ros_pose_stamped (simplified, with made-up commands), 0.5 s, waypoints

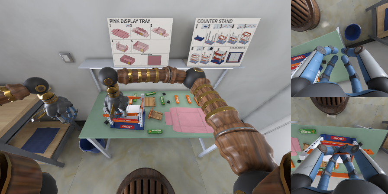R 468 162 243, 0 0 -100, 66 75 0, 8, tips 0 -14 178, 13 -1 177, -1 14 178, -13 1 178. L 474 521 187, 0 0 -100, -42 91 0, 22, tips 0 21 179, 21 0 178, 0 -20 179, -21 0 179. Base. Head 0 46. Camera 116 5 765, 69 0 -72, 0 -100 0
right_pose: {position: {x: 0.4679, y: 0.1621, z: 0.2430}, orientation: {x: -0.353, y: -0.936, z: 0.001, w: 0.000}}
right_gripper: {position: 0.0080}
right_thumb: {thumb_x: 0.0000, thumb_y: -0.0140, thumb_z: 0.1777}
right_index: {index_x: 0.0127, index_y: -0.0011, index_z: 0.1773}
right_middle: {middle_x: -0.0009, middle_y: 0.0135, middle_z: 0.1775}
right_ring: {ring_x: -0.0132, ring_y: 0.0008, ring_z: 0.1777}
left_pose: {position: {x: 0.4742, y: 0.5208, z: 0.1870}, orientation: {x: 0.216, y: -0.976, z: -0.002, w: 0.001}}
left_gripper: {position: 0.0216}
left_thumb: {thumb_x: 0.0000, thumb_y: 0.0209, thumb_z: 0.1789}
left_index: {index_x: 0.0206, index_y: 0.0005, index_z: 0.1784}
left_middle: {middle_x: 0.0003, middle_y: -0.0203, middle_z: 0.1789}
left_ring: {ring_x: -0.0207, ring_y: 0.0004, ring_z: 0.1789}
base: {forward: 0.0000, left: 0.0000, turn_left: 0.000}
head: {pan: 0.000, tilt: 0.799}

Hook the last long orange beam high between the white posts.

right_pose: {position: {x: 0.4911, y: 0.1525, z: 0.2391}, orientation: {x: -0.361, y: -0.932, z: -0.003, w: -0.001}}
right_gripper: {position: 0.0000}
right_thumb: {thumb_x: 0.0000, thumb_y: -0.0030, thumb_z: 0.1710}
right_index: {index_x: 0.0002, index_y: 0.0083, index_z: 0.1698}
right_middle: {middle_x: 0.0050, middle_y: -0.0005, middle_z: 0.1695}
right_ring: {ring_x: 0.0019, ring_y: -0.0090, ring_z: 0.1687}
left_pose: {position: {x: 0.4744, y: 0.5205, z: 0.1871}, orientation: {x: 0.216, y: -0.976, z: -0.002, w: 0.001}}
left_gripper: {position: 0.0215}
left_thumb: {thumb_x: 0.0000, thumb_y: 0.0210, thumb_z: 0.1783}
left_index: {index_x: 0.0213, index_y: 0.0003, index_z: 0.1785}
left_middle: {middle_x: 0.0003, middle_y: -0.0209, middle_z: 0.1787}
left_ring: {ring_x: -0.0210, ring_y: 0.0004, ring_z: 0.1788}
base: {forward: -0.0001, left: 0.0000, turn_left: 0.000}
